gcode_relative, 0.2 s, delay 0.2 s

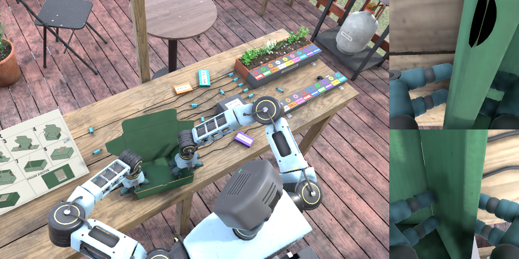R 424 -30 22, 0 0 -100, -13 -99 0, 35, tips 19 -28 112, 19 23 109, -19 23 109, -19 -28 112. L 451 189 -1, 1 4 -100, 3 -100 -4, 4, tips 18 13 107, 19 -7 106, -19 -13 107, -19 7 106. Base. Camera -77 274 1171, 48 -31 -82, -46 -88 7

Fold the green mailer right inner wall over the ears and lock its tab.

T1 G91 G1 X-0.1 Y-1.3 Z-1.3 A0.0 B0.0 C0.0 S27.7
T1 M100 (index) 0.0 -2.8 0.0
T1 M100 (middle) 0.0 -1.3 -0.2
T2 G91 G1 X0.0 Y0.0 Z0.0 A0.0 B0.0 C0.0 S0.0
